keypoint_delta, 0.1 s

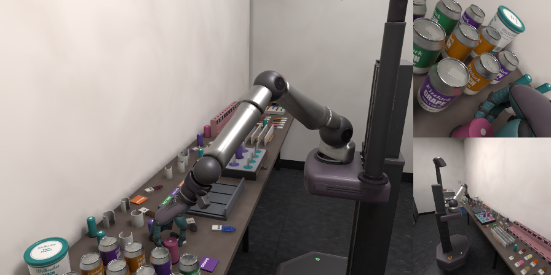R -120 587 791, 0 100 0, -98 0 -18, 34, tips 15 21 124, 24 70 125, 6 70 125, -10 41 64, -21 39 58. Base. Camera 642, -1 33 94, 100 3 0

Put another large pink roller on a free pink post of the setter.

R500483501486500497516500502t501511498i499494499m500496498r500500497l501500498
